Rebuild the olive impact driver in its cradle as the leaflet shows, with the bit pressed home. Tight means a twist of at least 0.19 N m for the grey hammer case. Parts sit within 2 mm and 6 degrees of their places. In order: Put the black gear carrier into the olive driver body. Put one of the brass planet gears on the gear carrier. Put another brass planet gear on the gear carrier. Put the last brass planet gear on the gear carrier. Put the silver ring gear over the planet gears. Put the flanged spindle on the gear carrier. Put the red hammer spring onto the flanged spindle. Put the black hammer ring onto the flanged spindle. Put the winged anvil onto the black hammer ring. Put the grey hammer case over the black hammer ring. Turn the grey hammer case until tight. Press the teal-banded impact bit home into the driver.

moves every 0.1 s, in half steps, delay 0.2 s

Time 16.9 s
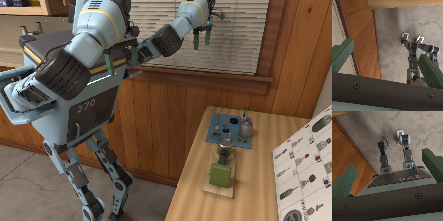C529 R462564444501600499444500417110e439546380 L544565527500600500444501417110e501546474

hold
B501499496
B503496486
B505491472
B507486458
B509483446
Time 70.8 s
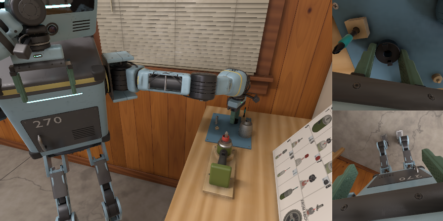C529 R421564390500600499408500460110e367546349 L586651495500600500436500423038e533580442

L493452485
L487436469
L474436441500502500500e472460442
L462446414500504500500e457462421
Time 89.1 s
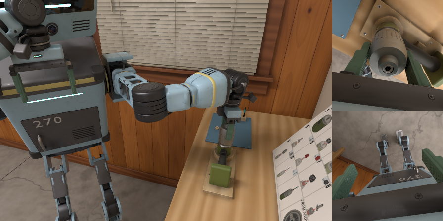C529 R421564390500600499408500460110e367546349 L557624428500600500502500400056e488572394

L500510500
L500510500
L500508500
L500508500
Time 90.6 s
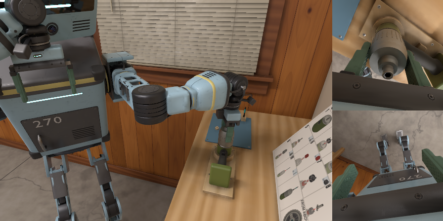C529 R421564390500600499408500460110e367546349 L557627428500600500502500400056e488573393

L500502500500602500500
L502502499500606500500
L502502499500608500500
L500502497498608501500e501488502
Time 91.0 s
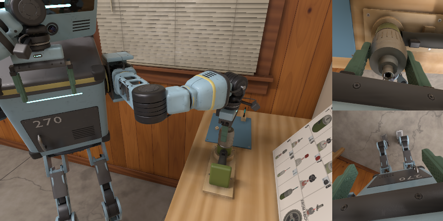C529 R421564390500600499408500460110e367546349 L557627428500600500445500416056e488573394

L500502497498606501500
L499502498498606501500
L497502497498608501500
L497502497498608501500
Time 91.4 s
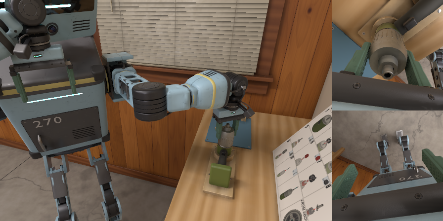C529 R421564390500600499408500460110e367546349 L557627428500600500402501480056e488571394

L497502497498608501500e498486501
L496502495498606501500
L495502497498606501500
L495502497498608501500
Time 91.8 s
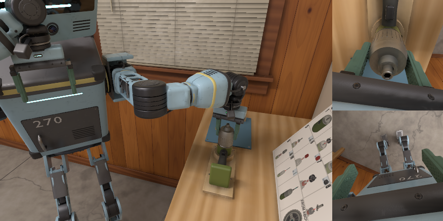C529 R421564390500600499408500460110e367546349 L557627428501600500412501547056e488569394

L495502497500608503500e500484503
L493502498500608503500
L493502498500606503500
L494502500500606503500
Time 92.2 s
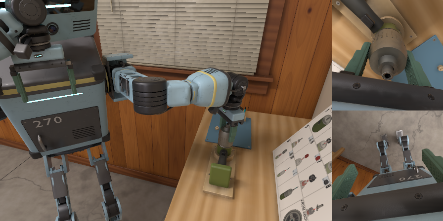C529 R421564390500600499408500460110e367546349 L558627428501600500481500598056e488567394

L494502500500606503500
L494502500501608502500e501482504
L493502501501608502500
L493502501501606502500
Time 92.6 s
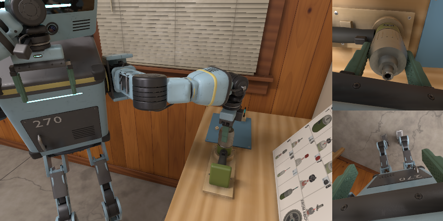C529 R421564390500600499408500460110e367546348 L558627428501600500556500583056e488564395

L494500502501606502500
L496502501501600502510
L496502501501564502508
hold
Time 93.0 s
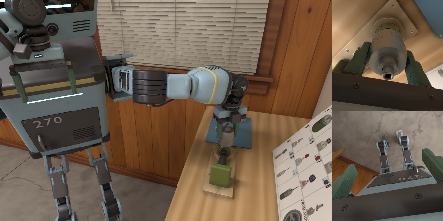C529 R421564390500600499408500460110e367546349 L557627427501600500598499519056e488560396

hold
L501500502500492500500
L501500502500456500500
L500500500500416500500
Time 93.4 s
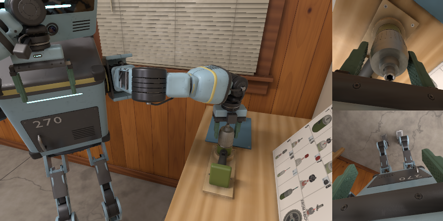C529 R421564390500600499408500460110e367546349 L557627428500600500600500501064e488559396

L500500500500398500500
L500498500500394500500e500512497
L500500500500392500500
L500500500500392500500
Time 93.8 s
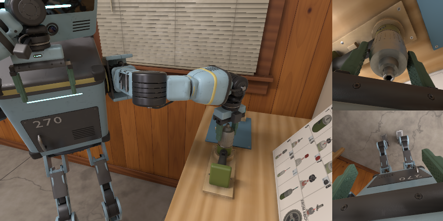C529 R421564390500600499408500460110e367546349 L557627428500600500582500557064e488562395

L500500500500394500500
L500500500500394500500
L500500500503394500500e497510497
L500500500501394502500
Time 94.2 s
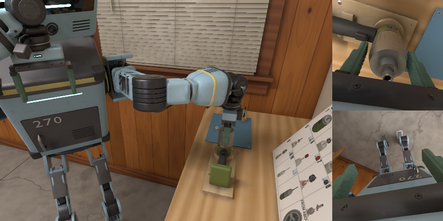C529 R421564390500600499408500460110e367546349 L557627428500600499517501599064e488565395

L500500500500394500500
L501502502500392500500
L500500500502392499500
L500500500500394500500
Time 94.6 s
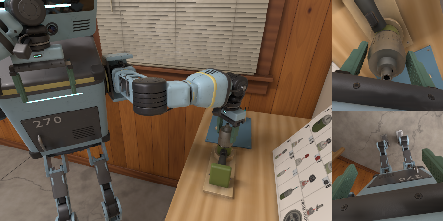C529 R421564390500600499408500460110e367546349 L557627428500600500442500582064e488567394

L500500500500394500500
L500500500500392500500e499506498
L500500500500392500500
L500500500500394500500
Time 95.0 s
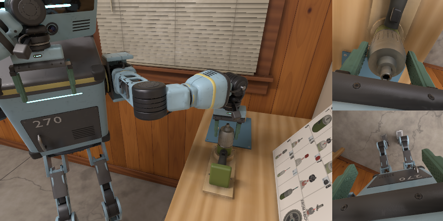C529 R421564390500600499408500460110e367546349 L557627428500600500401500517064e488570394

L500500500501394502500
L500500500501394502500
L500500500500394500500e500502500
L500500500500394500500
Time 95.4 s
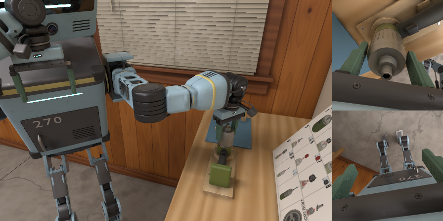C529 R421564390500600499408500460110e367546349 L557627428500600500419500442064e488572394

L500500500500392500500
L500500500500400500500
L500500500500438500500
L500500500500476500500
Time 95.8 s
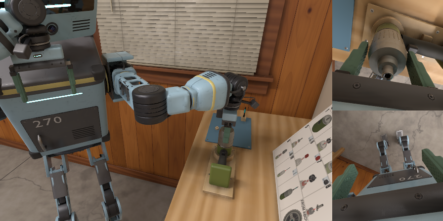C529 R421564390500600499408500460110e367546349 L557627428500600500474500403064e488573394

hold
L500500500500500500488
hold
hold
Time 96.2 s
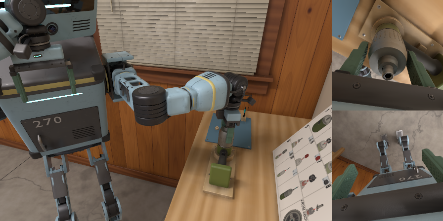C529 R421564390500600499408500460110e367546349 L557627428500600500503500400064e488574393

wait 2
L500500500500502500494
hold
L500500500500500500500
hold
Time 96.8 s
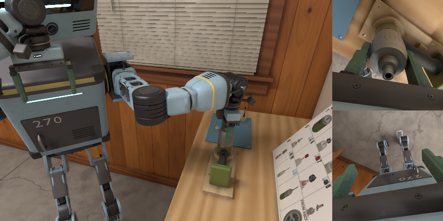C529 R421564390500600499408500460110e367546349 L557627428500600500502500400056e488574393

L500500500500506500500
L500500500500544500500
L500500500500584500500
L500500500500602500500e501488502
L500500500500606500500
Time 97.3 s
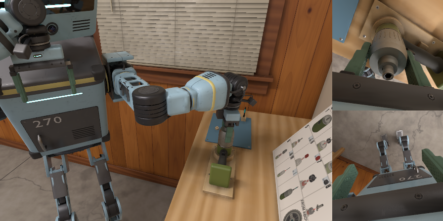C529 R421564390500600499408500460110e367546349 L557627428500600500489500401056e488574393

L500500500500608500500
L499500498500608500500
L499500498500606500500
L499500498498606501500
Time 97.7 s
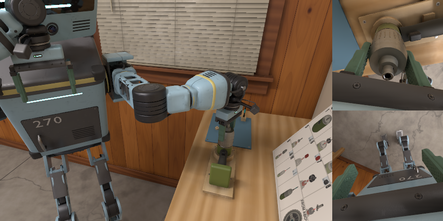C529 R421564390500600499408500460110e367546349 L557627428500600500423500436056e488572394

L497500497498608501500e498486501
L497500497498608501500
L497500497498608501500
L497500497498606501500
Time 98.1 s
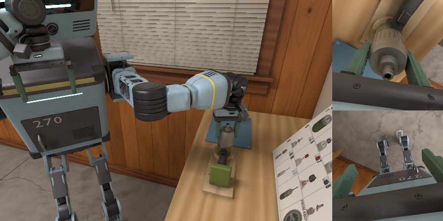C529 R421564390500600499408500460110e367546349 L557627428500600500400500509056e488570394

L496500498498606501500
L495500497498608501500e500482503
L495500497498608501500
L495500497498606501500
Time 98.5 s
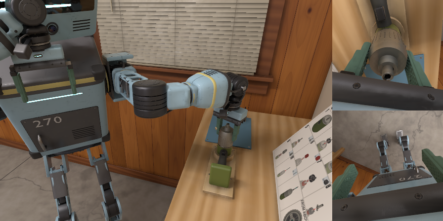C529 R421564390500600499408500460110e367546348 L557627428501600500436500577056e488569394

L494500500500606503500
L494500500500608503500
L494500500500608503500
L494500500500606503500e502478506
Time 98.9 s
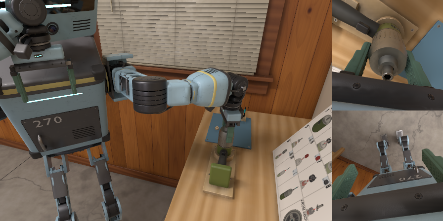C529 R421564390500600499408500460110e367546349 L558627428501600500510500600056e488566395

L494500500500606503500
L494500500500608503500
L496500501501608502500
L496500501501598502510
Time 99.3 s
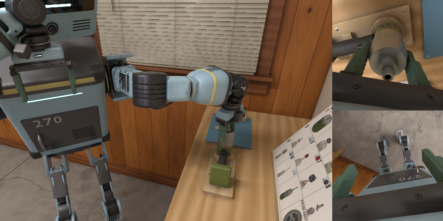C529 R421564390500600499408500460110e367546349 L557627428501600500578499563056e488562395

L496500501501562502508
L498498501500516500500
L500500500500460500500
L500500500500416500500
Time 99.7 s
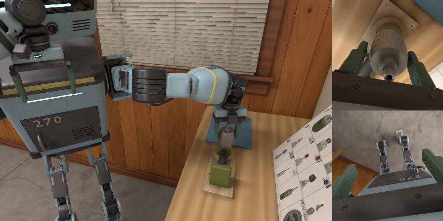C529 R421564390500600499408500460110e367546348 L557627428500600500600500502064e488559396

L500500500500398500500
L501500502500394500500
L500500500500392500500
L500500500500392500500e502508499
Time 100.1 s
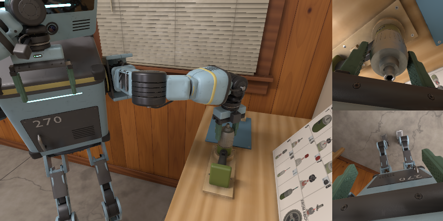C529 R421564390500600499408500460110e367546349 L557627428500600500587500549064e488562395

L500500500501394502500
L500500500501394502500
L500500500500394500500
L500500500500392500500
